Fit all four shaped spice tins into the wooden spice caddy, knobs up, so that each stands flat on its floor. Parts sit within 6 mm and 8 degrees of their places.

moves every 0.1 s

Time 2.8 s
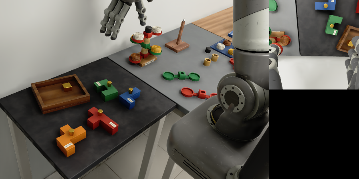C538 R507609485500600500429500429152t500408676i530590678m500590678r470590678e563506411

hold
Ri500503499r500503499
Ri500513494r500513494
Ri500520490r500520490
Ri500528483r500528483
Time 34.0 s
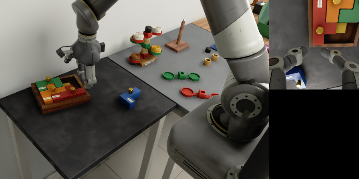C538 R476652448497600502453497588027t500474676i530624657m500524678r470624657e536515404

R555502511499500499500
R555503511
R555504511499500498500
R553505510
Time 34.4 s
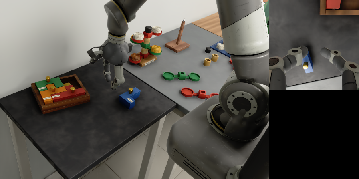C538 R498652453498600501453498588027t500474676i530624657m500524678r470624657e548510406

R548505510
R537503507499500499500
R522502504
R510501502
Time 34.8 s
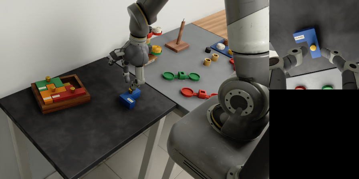C538 R517654457499600500453499588027t500474676i530624657m500524678r470624657e554508408

hold
hold
hold
R500503500
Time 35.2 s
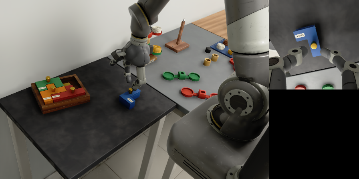C538 R518654457500600500453500588027t500474676i530624657m500524678r470624657e554508408

R500507500
R500513500
R500517501
R501515500
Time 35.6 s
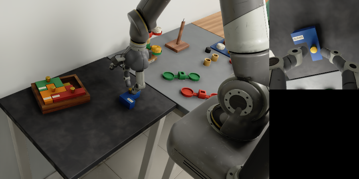C538 R518661457500600500453500588027t500474676i530624657m500524678r470624657e551510411

R501509500
hold
hold
Rt500504500m500496500
Rm500495500
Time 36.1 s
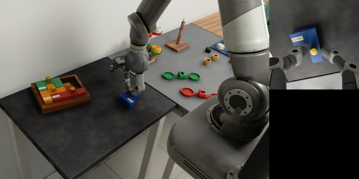C538 R518662457500600500453500588026t500474676i530624657m500524678r470624657e550511412

Rt500504500
Rt500504500m500495500
Rt500504500m500495500
Rt500504500m500495500
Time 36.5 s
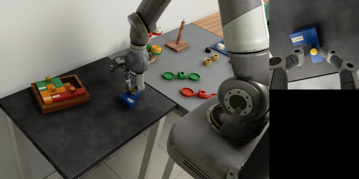C538 R518662457500600500453500588016t500479676i530624657m500518678r470624657e550511412

Rt500501500m500499500
R500500500500500499500t500508497i500497503m500487494r500497503
Rt500516493i500495505m500475488r500494505
Rt500522490i500493506m500467483r500493506
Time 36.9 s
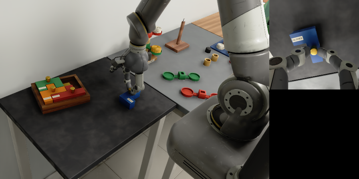C538 R518662457501600500453500588011t500481675i530622660m500516677r470621660e549511412

Ri500492506r500492506
Ri500492506r500492506
Ri500492506r500492506
R500500500i500492505r500492505
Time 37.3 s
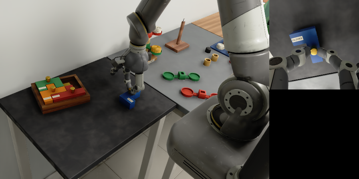C538 R518662457501600500453500588011t500481675i530613666m500515677r470613666e549511412

Ri500492505r500492505
Ri500492505r500492505
R497496501500503500500i500492505r500492505
R493489501500507500500i500492504r500492504
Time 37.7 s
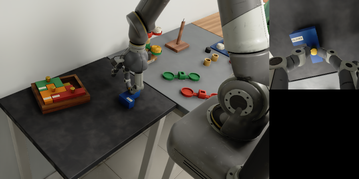C538 R517661457501600500454500589011t500481675i530603673m500515677r470603673e549511412

R483477502500515501500
R473468503500523501500
R468469504500529500500i500496501r500497501
R464475504500532500500
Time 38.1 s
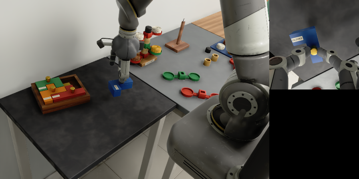C538 R505648459500600500492500600011t500481675i530596676m500515677r470596675e549509405

R463486504500533500500
R464496504500534500500
R464500504501534500500
R463500505501533500500
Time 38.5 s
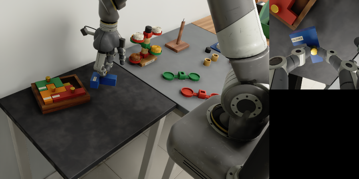C538 R489646460501600501543499590011t500481675i530594676m500515677r470595676e539513402

R464500505501533500500
R464500505501533501500
R464500504501533501500
R465501504500533501500
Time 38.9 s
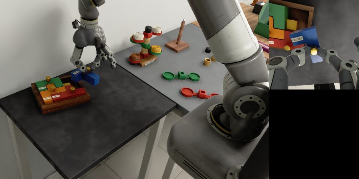C538 R473646461501600501582498557011t500481675i530594676m500515677r470595676e527520400

R467503504500531500500
R471505503501527500500
R480506502501518501500
R490506501500509501500
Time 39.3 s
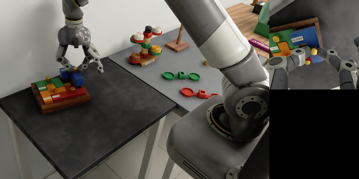C538 R462648462502600501597498526011t500481675i530594676m500515677r470595676e517528398

R497504501
hold
R500500500501500501500
hold
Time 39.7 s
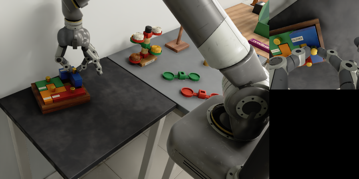C538 R461649463501600502597499524011t500481675i530594676m500515677r470595676e516529398

R501499500500500500500
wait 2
R500500500
R500502500
R500503500501500500500
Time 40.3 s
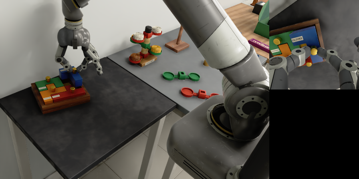C538 R461649463501600501597499524011t500481675i530594676m500515677r470595676e516529398

R500504500
R501505499
R501506500
R500505500
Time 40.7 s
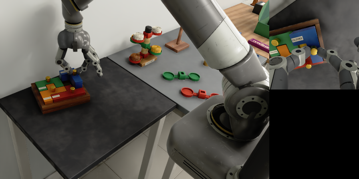C538 R461651463501600502597499524011t500481675i530594676m500515677r470595676e515530398

R500504500
R500504500
R500505500
R500505500
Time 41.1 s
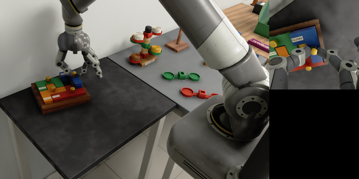C538 R461654463501600502597498524011t500481675i530594676m500515677r470595676e515531398

R500505500
R500505500
R500505500
R501505500
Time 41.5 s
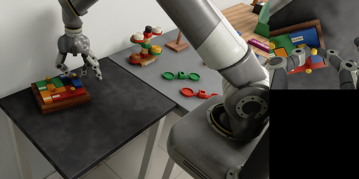C538 R461656462501600502597499524011t500481675i530594676m500515677r470595676e514532399

R501505500
R500505500
R499505500
R500504500
